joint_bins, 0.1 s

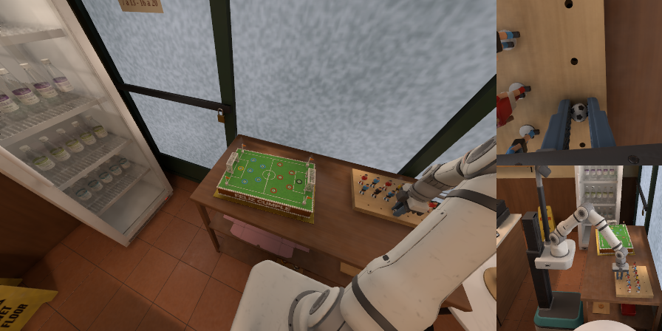R joints 28 39 98 0 44 60, 554 -268 38, -1 0 -100, -100 -3 1, 17. Torso joints 527. Base. Camera -2 181 679, 64 26 -72, 38 -92 0

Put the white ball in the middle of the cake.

128 125 127 128 132 128 33 128 128 128 128
